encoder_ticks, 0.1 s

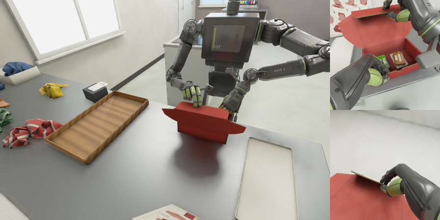R joints 24 17 -39 97 -81 -21 111, 600 -29 1058, 87 40 -28, 30 0 95, 1, tips 15 40 124, 24 55 126, 6 57 127, -10 43 56, -22 42 51. L joints 81 44 -108 121 30 -47 114, 435 42 926, -6 -51 -86, -100 1 6, 0, tips 14 -39 124, 23 -52 124, 6 -52 125, -10 -43 56, -22 -42 50. Torso joints 470. Base. Camera 1137 88 1450, -72 -35 -60, -40 91 -6
2320,2245,1605,3155,1127,1812,3306,1,15,40,124,24,55,126,6,57,127,-10,43,56,-22,42,51,2974,2549,817,3428,2388,1512,3342,0,14,-39,124,23,-52,124,6,-52,125,-10,-43,56,-22,-42,50,470,0,0,2048

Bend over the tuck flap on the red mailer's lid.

2348,2291,1563,3237,1410,1745,3085,4,16,39,124,24,56,125,6,57,127,-10,43,56,-21,41,52,2971,2549,816,3426,2388,1515,3342,0,16,-59,117,22,-47,122,5,-43,121,-11,-43,56,-21,-41,51,470,0,0,2048
